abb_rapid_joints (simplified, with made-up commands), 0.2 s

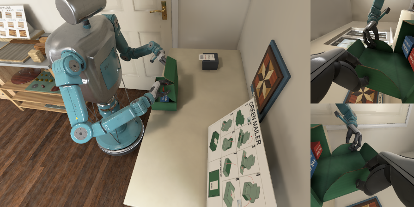R joints 30 43 -34 112 107 -24 -97, 526 -89 910, 71 49 -50, -13 79 60, 4, tips 15 40 120, 20 56 122, 4 62 123. L joints 9 19 -5 123 73 -43 -83, 506 115 910, 79 -35 -50, -3 80 -60, 4, tips 15 -39 121, 20 -55 122, 4 -62 123. Torso joints 239. Base. Camera 665 -751 1561, -22 63 -74, 97 23 -10
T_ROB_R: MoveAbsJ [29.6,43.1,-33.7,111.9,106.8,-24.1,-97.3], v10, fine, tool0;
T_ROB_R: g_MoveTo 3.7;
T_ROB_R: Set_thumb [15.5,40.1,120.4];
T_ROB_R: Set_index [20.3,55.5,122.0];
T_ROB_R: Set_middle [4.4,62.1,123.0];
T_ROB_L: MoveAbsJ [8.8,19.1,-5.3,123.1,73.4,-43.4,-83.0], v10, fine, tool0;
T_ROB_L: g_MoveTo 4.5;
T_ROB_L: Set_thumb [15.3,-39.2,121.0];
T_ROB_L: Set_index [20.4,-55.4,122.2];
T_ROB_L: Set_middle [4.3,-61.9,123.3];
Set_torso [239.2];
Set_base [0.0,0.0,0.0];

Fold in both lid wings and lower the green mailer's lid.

T_ROB_R: MoveAbsJ [39.5,44.4,-38.7,108.4,104.3,-37.1,-97.1], v200, fine, tool0;
T_ROB_R: g_MoveTo 0.2;
T_ROB_R: Set_thumb [18.0,53.0,116.2];
T_ROB_R: Set_index [20.3,48.7,120.2];
T_ROB_R: Set_middle [4.1,57.7,122.4];
T_ROB_L: MoveAbsJ [17.4,26.4,-9.6,120.6,75.4,-53.4,-83.5], v200, fine, tool0;
T_ROB_L: g_MoveTo 0.0;
T_ROB_L: Set_thumb [17.5,-54.8,114.5];
T_ROB_L: Set_index [19.8,-46.9,119.2];
T_ROB_L: Set_middle [4.3,-56.5,121.9];
Set_base [0.0,0.1,0.0];
